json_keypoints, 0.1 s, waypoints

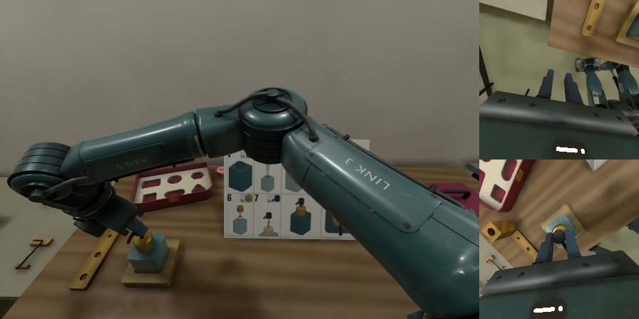R 417 129 160, 24 -19 -95, -66 -75 -2, 23. L 347 398 214, 0 -1 -100, -27 -96 1, 22. Base. Head -15 34. Camera 112 -23 513, 80 -21 -56, -26 -97 0
{"right": {"points": [388.5, 151.2, 274.8, 431.3, 144.6, 160.9, 403.0, 112.6, 160.1]}, "left": {"points": [346.7, 399.2, 334.3, 341.4, 378.0, 214.4, 352.6, 418.6, 214.2]}, "base": [0.0, 0.0, 0.000], "head": [-0.260, 0.602]}

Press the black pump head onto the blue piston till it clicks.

{"right": {"points": [391.0, 149.9, 255.3, 424.6, 135.0, 140.6, 411.5, 119.8, 140.5]}, "left": {"points": [348.3, 400.2, 333.2, 343.4, 378.5, 213.4, 354.4, 419.2, 213.1]}, "base": [0.0, 0.3, -0.001], "head": [-0.264, 0.609]}
